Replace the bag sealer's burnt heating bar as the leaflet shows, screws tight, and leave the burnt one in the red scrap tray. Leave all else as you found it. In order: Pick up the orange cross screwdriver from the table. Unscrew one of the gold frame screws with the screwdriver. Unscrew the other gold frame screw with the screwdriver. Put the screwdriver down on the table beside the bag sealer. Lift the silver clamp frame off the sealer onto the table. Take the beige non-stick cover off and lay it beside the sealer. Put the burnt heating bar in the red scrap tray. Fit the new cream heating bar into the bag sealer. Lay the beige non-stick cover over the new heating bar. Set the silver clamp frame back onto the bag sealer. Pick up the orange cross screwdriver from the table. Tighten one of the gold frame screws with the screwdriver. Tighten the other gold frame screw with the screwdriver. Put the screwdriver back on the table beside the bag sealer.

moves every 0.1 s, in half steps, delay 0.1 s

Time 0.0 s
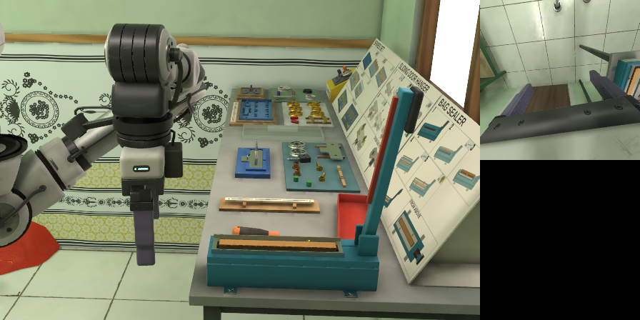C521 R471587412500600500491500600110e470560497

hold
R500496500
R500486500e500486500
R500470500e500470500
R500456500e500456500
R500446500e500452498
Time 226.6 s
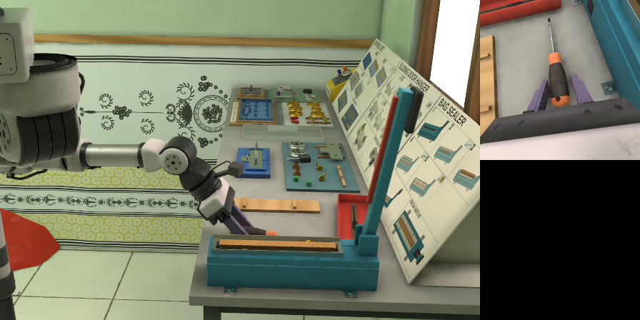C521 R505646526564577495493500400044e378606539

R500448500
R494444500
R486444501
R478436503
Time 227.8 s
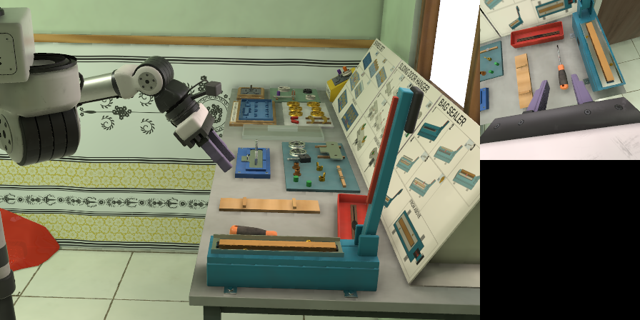C521 R494604526564577495492500400044e370583541

hold
hold
hold
hold
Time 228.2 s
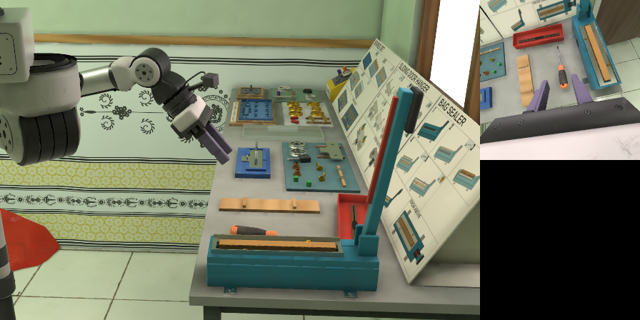C521 R493602526564576495492500400044e370583541

hold
hold
hold
hold
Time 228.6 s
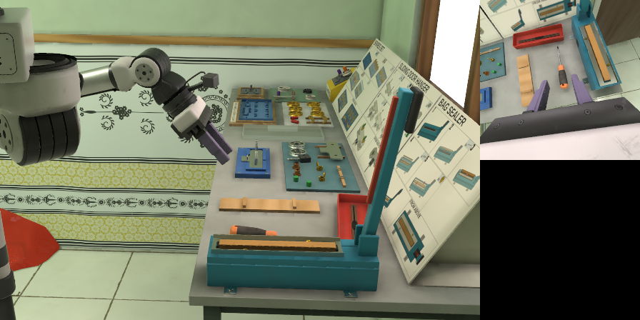C521 R493602526564576495492500400044e370583541

hold
hold
hold
hold
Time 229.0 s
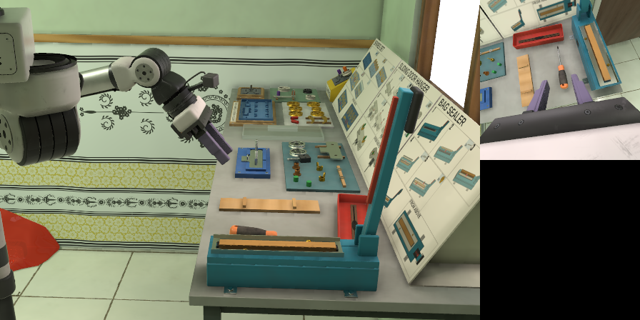C521 R493602526564576495492500400044e370583541

done
